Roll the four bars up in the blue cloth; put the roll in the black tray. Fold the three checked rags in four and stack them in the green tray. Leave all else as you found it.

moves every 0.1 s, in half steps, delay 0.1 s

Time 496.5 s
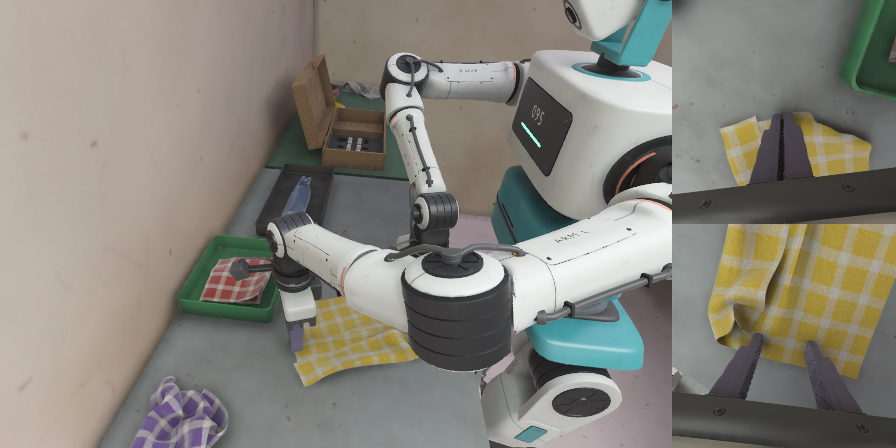C536 R542659380500600500460500592053e533556446 L484659360500600500473500596003e525565303

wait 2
R502498496500500500495
R503494492
R505496491500506500493
R507498489500512500500
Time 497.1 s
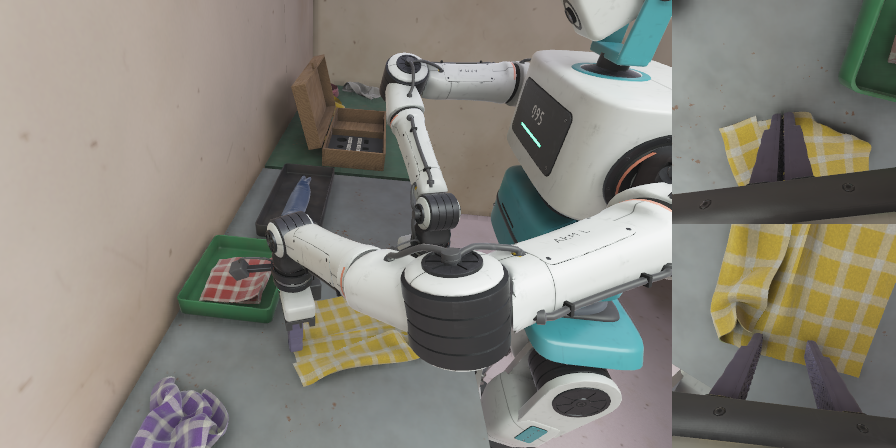C536 R543659379500600500460500592048e533556445 L483659360500600500473500596003e525565303

R508500487500514500500
R505500489500512500500
R503504494500508500500
R502506498
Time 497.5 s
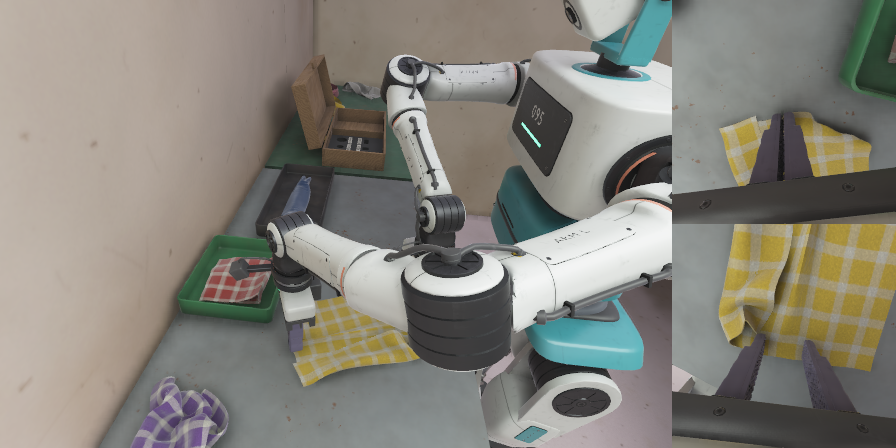C536 R544659377500600500468500595046e533556443 L483659360500600500473500596003e525565303

R500506500
R500506500
hold
hold
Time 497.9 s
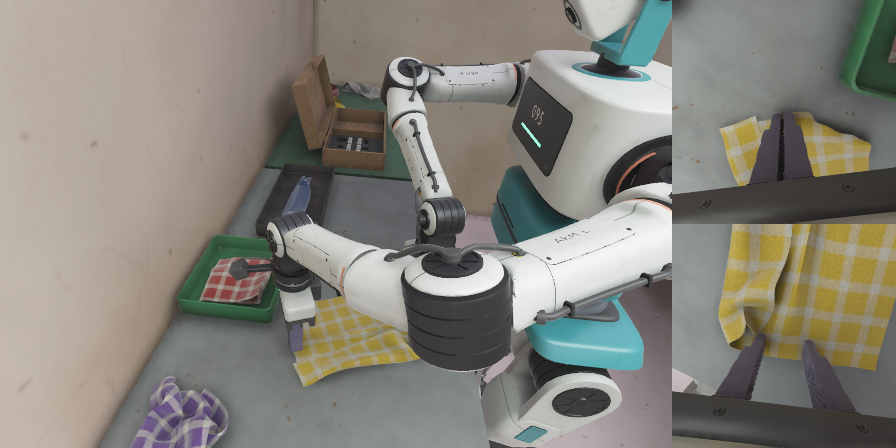C536 R544660376500600500470500595046e533557442 L483659360500600500473500596003e525565303

R500504500500500500493
hold
hold
R500504500500500500504
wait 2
R500504502500500498495
hold
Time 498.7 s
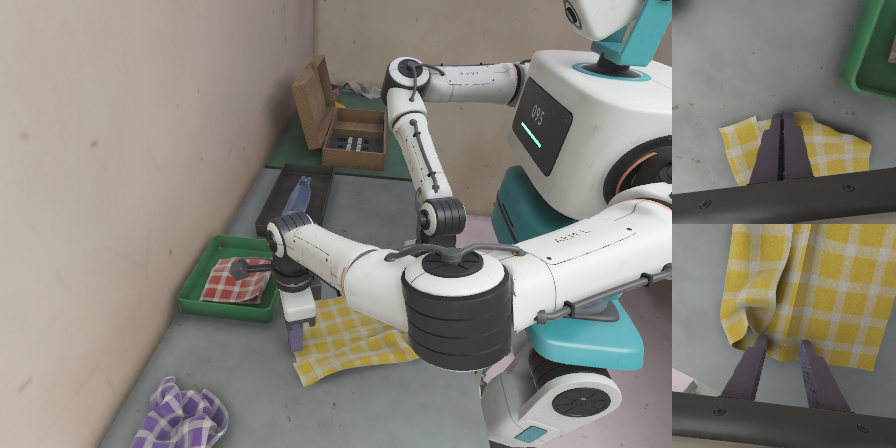C536 R544660376500600500470500595040e533557442 L484659360500600500473500596003e525565303

R500504500500500500494
R500504500500500500490
hold
R500504502500500500509
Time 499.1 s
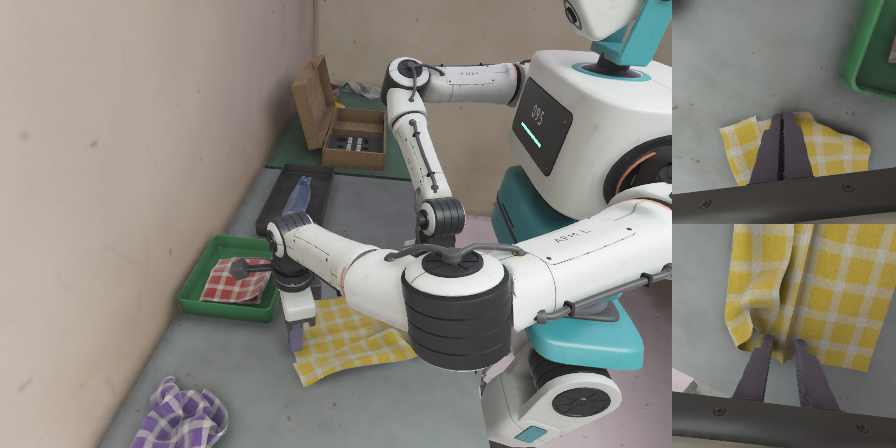C536 R544660376500600500470500595027e533557442 L484659360500600500473500596003e525565303

hold
hold
hold
hold
R500504502500500500493
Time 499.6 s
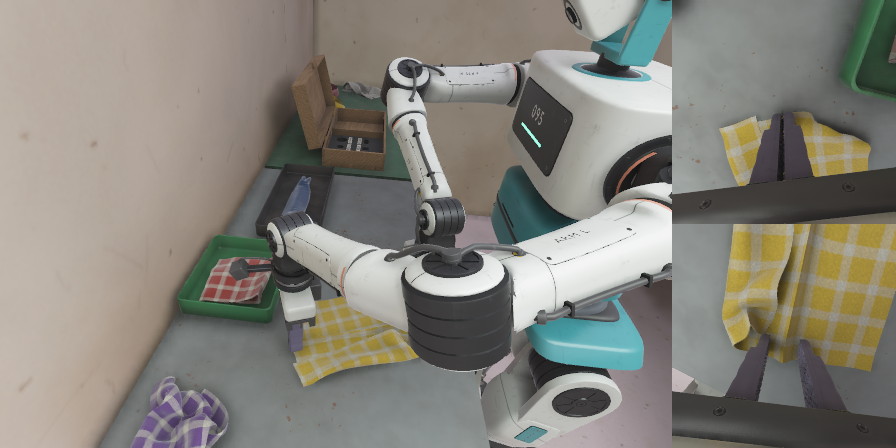C536 R544660376500600500470500595035e533557442 L484659360500600500473500596003e525565303

hold
hold
R500504502500500500504
hold
hold
R500504500500500500494
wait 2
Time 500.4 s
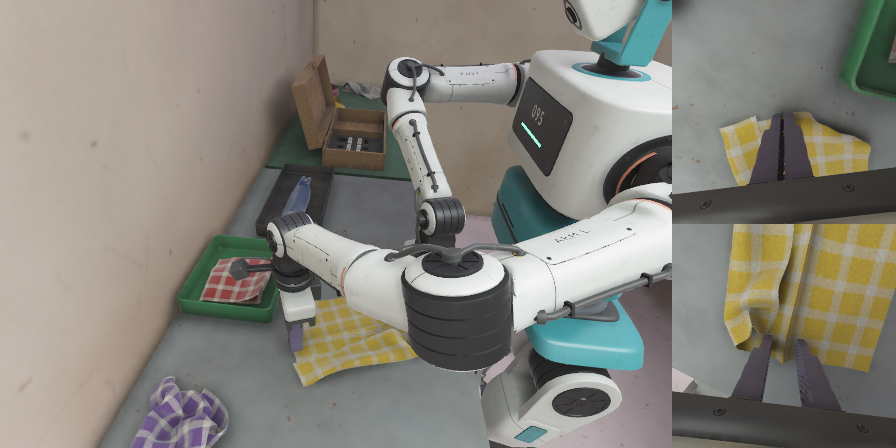C536 R544660376500600500470500595029e533557442 L484659360500600500473500596003e525565303

hold
hold
hold
R500504502500500500494
hold
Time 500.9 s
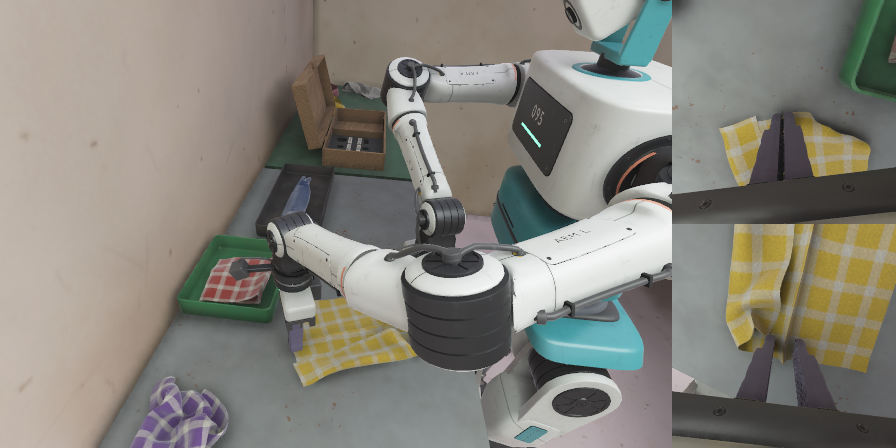C536 R544660376500600500470500595023e533557442 L484658360500600500473500596003e525565303

R500504502500500500495
hold
R500504500500500500493
R500502500500500500493
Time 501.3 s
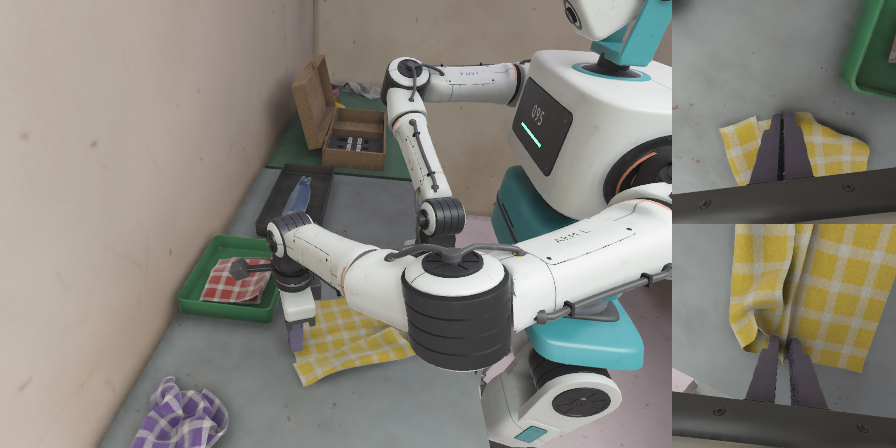C536 R544660376500600500470500595013e533557442 L484659360500600500473500596003e525565303

hold
R500502500500500500495
hold
hold
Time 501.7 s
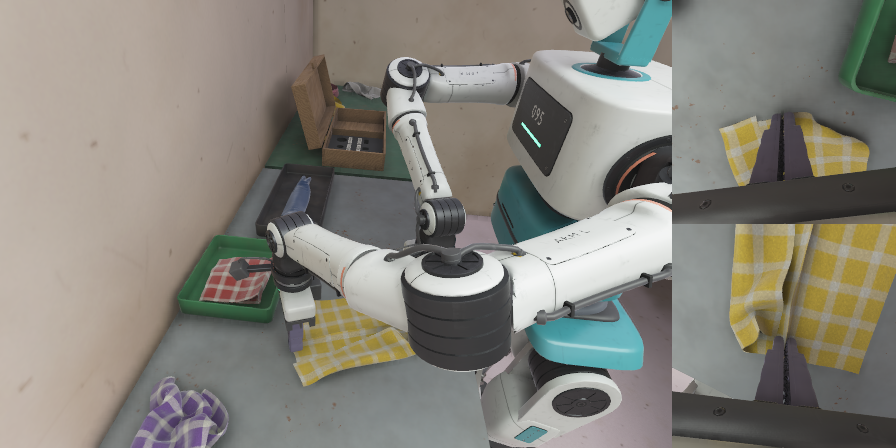C536 R544660376500600500470500595003e533557442 L483659360500600500473500596003e525565303

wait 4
R500494502 L500494500
R500484502 L500484500
R500470500500502500500 L500472500
R500458498500504500500 L502464500
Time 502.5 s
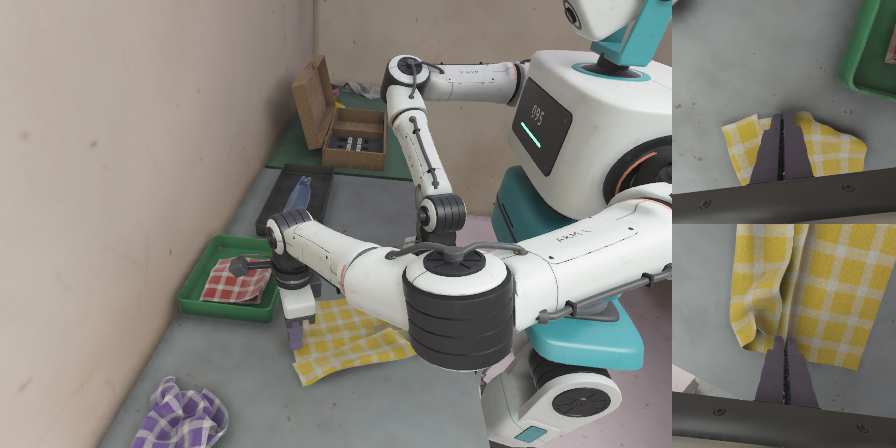C536 R544657377500600500470500595003e533556443 L483656360500600500473500596003e525564302

R500452500500504500500e502464502 L500458500
R500450500500506498500e501468506 L500456500
R500450498500508498500e501474508 L500452504500504500500
R502448496500508500500e504470502 L501448508500508498500
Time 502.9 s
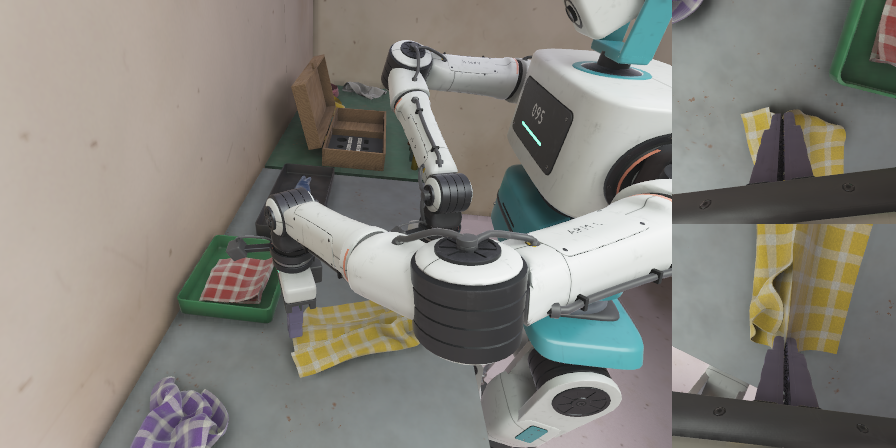C536 R544647376500600500474501597003e533550444 L484647360500600500473500596003e525560301

R505444492502510500500 L500444514498510498500
R505442491502512500500 L500444516498512500500
R505446489500514500500 L500444520500514500500
R505452489500514500500 L502450522500516500500
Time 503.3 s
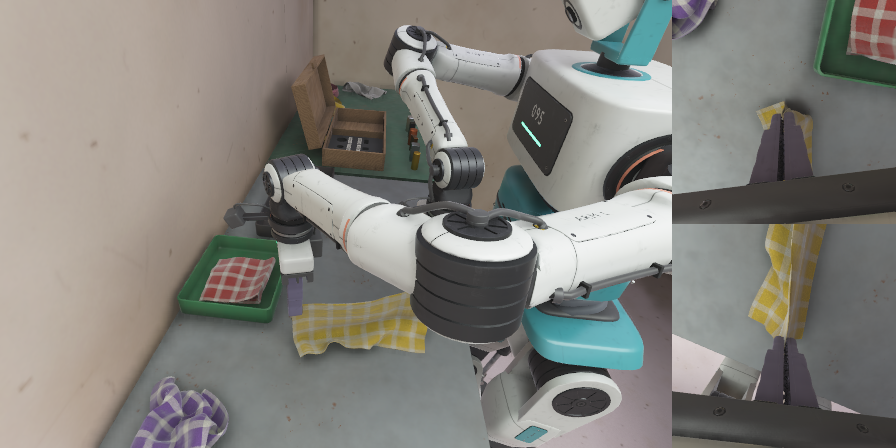C536 R545635375500600500482500598003e534543445 L483635363500600500481500598003e525554302

R505456489500516500500 L501456524500516500500
R505460489500518500500 L503460527500518500500
R504462486500518500500 L503462528500520500500
R504464486500520500500 L503464530500520500500
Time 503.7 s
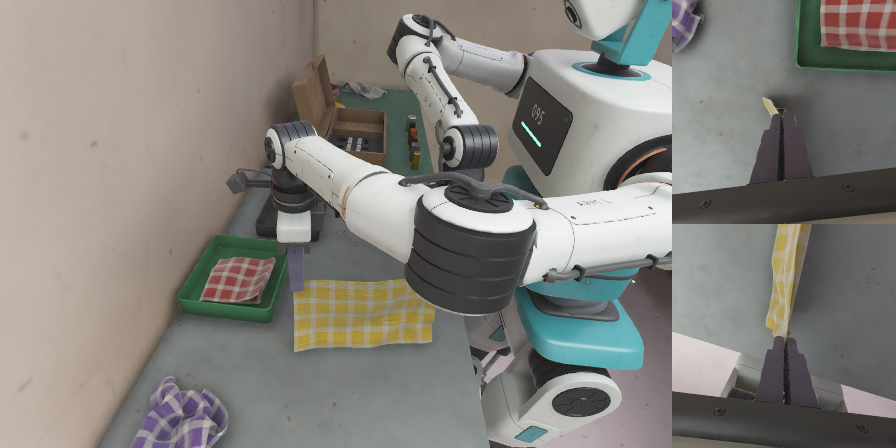C536 R546625372500600500494500600003e535538444 L484625369500600500494500600003e524550305

R503468488500520500500 L503468530500518500500
R503474488500518500500 L505472529500518500500
R503480490500514500500 L504480521500514500500
R501486494500510500500 L500486514500510500500
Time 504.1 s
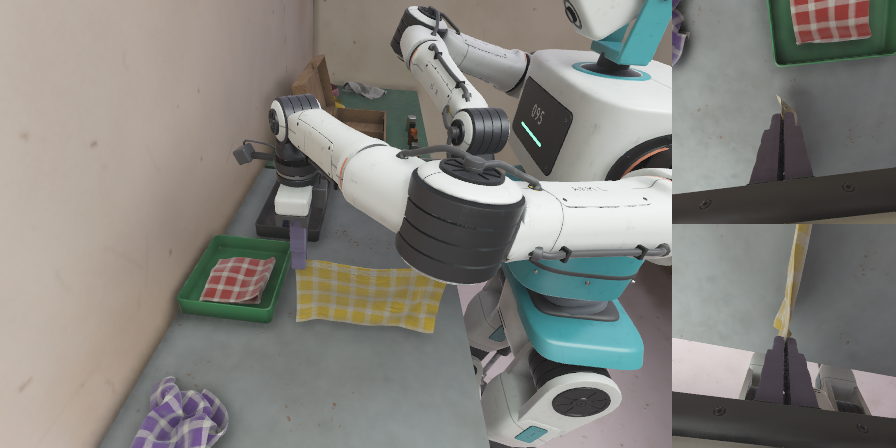C536 R547619369500600500508500600003e536535442 L485618375500600500508500600003e523547310

R500494498 L499494506
hold
hold
hold
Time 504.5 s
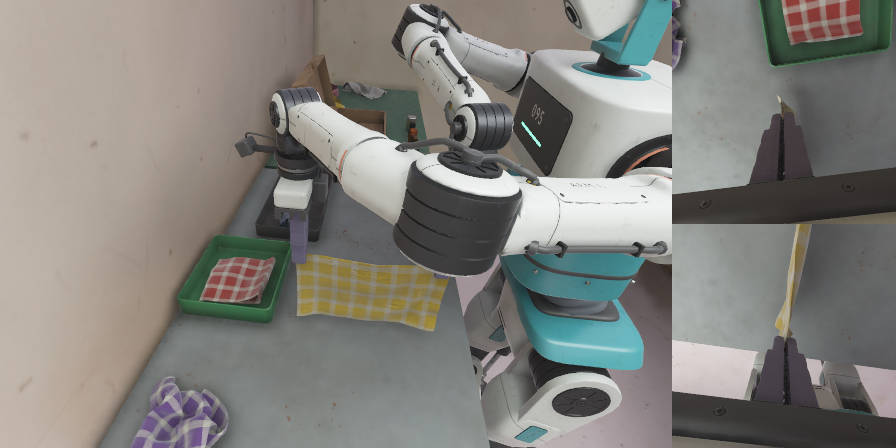C536 R547617369500600500511500599003e537534442 L485617376500600500511500599003e522546311

hold
hold
hold
hold
